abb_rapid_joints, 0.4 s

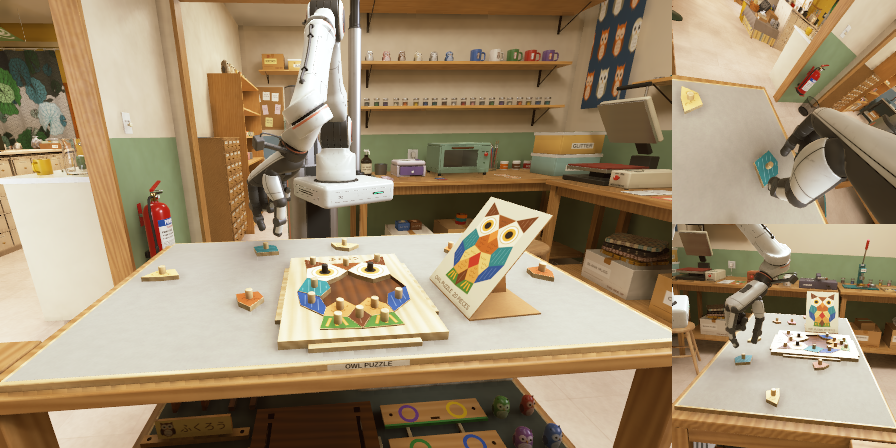R joints 34 28 107 -55 85 120, 370 -358 903, 1 -1 -100, -95 -31 0, 26, tips 21 34 177, 22 100 179, 8 61 105, -14 57 94, -30 55 85. Torso joints 545. Base. Camera 1107 -564 1119, -85 45 -27, 48 88 -1
MoveAbsJ [34.5,28.3,106.8,-55.0,85.1,119.9], vmax, fine, tool0;
g_MoveTo 25.6;
Set_thumb [21.5,33.8,176.9];
Set_index [21.6,100.1,178.6];
Set_middle [8.5,61.2,105.1];
Set_ring [-14.1,57.4,93.6];
Set_little [-30.2,55.1,84.7];
Set_torso [544.7];
Set_base [0.0,0.0,0.0];

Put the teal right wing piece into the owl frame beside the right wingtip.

MoveAbsJ [35.4,29.0,106.9,-54.6,85.9,120.8], vmax, fine, tool0;
g_MoveTo 25.2;
Set_thumb [21.4,33.9,176.9];
Set_index [21.4,99.6,178.5];
Set_middle [8.3,61.4,105.5];
Set_ring [-14.2,57.6,93.2];
Set_little [-30.4,55.2,84.9];
Set_base [-0.1,0.0,0.0];
